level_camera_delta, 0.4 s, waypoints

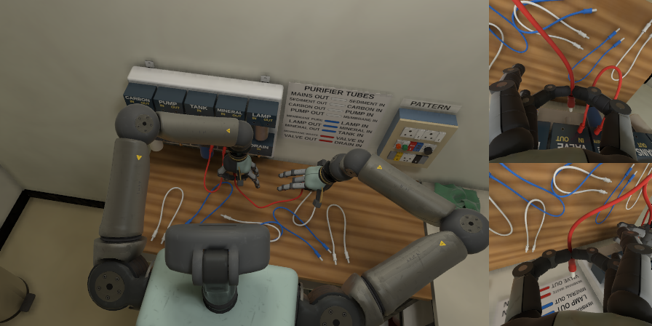R 210 1068 628, -34 91 25, -93 -36 5, 0, tips 0 -8 129, 23 77 145, 0 9 131, -23 77 146. L -14 1095 674, -6 100 1, -100 -6 -4, 1, tips 0 12 129, 23 -76 146, 0 -7 131, -23 -76 145. Base. Camera 1329, 1 83 56, 100 -2 0

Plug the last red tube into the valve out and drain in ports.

R488523511501530505500t500519484i500500500m500470474r500500500 L485519521516519522499t500490494i500499500m500517489r500500500 B500500500
